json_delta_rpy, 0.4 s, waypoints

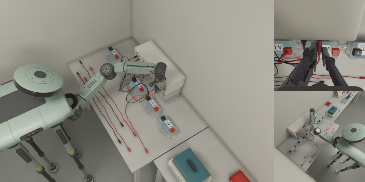R 830 -148 170, 0 0 -100, 2 -100 0, 10. Base. Camera 164 -962 1669, 29 49 -82, 86 -52 0

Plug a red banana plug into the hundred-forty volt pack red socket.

{"arm": {"position": {"x": 9.3, "y": 0.5, "z": -0.1}, "grip": 0.00}, "base": {"forward": 0.2, "left": 0.0, "turn_left": 0.0}}
